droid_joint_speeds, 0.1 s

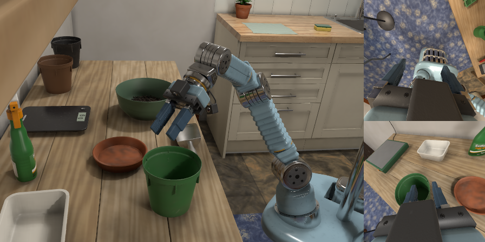R joints 47 13 66 60 -39 62 13, 603 -362 1023, 82 0 -57, -9 -99 -12, 40. L joints -22 11 3 63 -20 113 18, 425 203 943, 0 0 -100, 0 -100 0, 94. Torso joints 248. Camera 1144 68 1420, -72 -51 -47, -60 80 5

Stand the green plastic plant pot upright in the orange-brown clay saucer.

[-0.14, 0.16, -0.10, -0.01, -0.15, -0.09, 0.03, 0.58, 0.00, 0.00, 0.00, 0.00, 0.00, 0.00, 0.00, 0.00, 0.000]
